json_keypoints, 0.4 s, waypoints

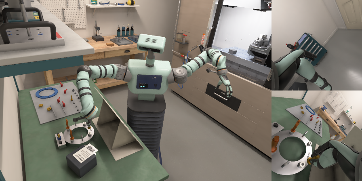R 459 -387 115, -1 0 -100, -97 -24 1, 3, tips 13 30 104, 20 45 105, 5 46 105. L 330 449 304, 0 0 -100, -91 -42 0, 81, tips 13 10 103, 18 -89 104, 3 -90 105. Base. Camera 1344 -140 882, -87 3 -50, 1 100 5
{"right": {"points": [459.9, -386.7, 235.1, 470.2, -383.9, 115.0, 447.8, -389.5, 115.2], "thumb": [13.2, 30.0, 103.8], "index": [20.1, 44.9, 105.4], "middle": [5.1, 46.3, 105.0]}, "left": {"points": [330.0, 449.2, 423.6, 284.3, 428.2, 303.6, 375.5, 470.7, 303.7], "thumb": [12.7, 10.3, 103.3], "index": [17.8, -89.0, 104.3], "middle": [3.4, -89.5, 105.2]}, "base": [0.0, 0.0, 0.000]}

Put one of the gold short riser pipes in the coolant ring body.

{"right": {"points": [462.2, -385.6, 209.7, 471.9, -382.9, 89.7, 452.5, -387.8, 89.7], "thumb": [13.6, 44.0, 98.8], "index": [18.1, 37.1, 102.4], "middle": [4.7, 39.5, 101.2]}, "left": {"points": [329.5, 448.2, 424.1, 283.9, 427.3, 304.1, 375.1, 469.7, 304.2]}}
